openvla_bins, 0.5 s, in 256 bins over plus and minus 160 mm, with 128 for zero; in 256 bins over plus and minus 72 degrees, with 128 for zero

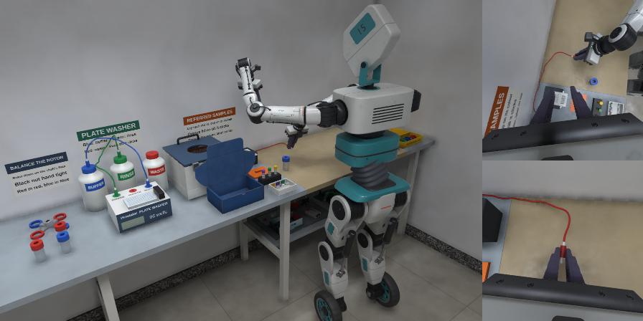R 301 -88 2082, -16 63 76, 91 -20 35, 14. L 83 -298 1887, 27 73 63, 77 23 -60, 40. Base. Camera 857, -4 -91 -41

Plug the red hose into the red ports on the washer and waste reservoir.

109 49 161 148 107 113 1 128 128 128 128 128 128 80 128 128 128
